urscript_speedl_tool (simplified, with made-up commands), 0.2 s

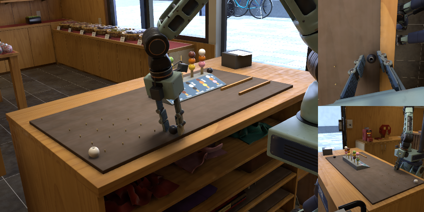R 23 431 964, 14 97 22, 83 0 -55, 41. Base. Camera 468, -2 35 94, 100 5 0

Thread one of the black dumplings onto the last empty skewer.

speedl(in_tool([-0.001, 0.000, 0.002, 0.00, 0.00, 0.00]), a=5)
rq_move(213)
set_base([0.000, 0.000, 0.00])
